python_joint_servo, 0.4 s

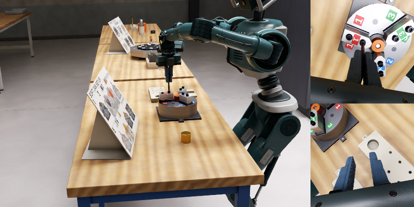R joints 103 91 -100 119 -66 60 -37, 402 -302 199, 31 55 -77, 86 -50 -1, 26. L joints 110 9 -108 88 111 -77 -8, 442 -18 178, -1 0 -100, -99 -15 1, 6. Torso joints 371. Base. Camera 672 1836 692, -8 -94 -32, -100 9 -2
right.servo_j([1.805, 1.594, -1.754, 2.081, -1.149, 1.050, -0.650])
right.gripper.move(0.026)
left.servo_j([1.924, 0.153, -1.887, 1.535, 1.945, -1.345, -0.137])
left.gripper.move(0.006)
torso.move(0.371)
base.move(0.000, 0.000, 0.000)

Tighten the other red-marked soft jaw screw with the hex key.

right.servo_j([1.805, 1.595, -1.753, 2.082, -1.149, 1.051, -0.649])
left.servo_j([1.852, 0.168, -1.795, 1.523, 1.860, -1.420, -1.030])
left.gripper.move(0.000)
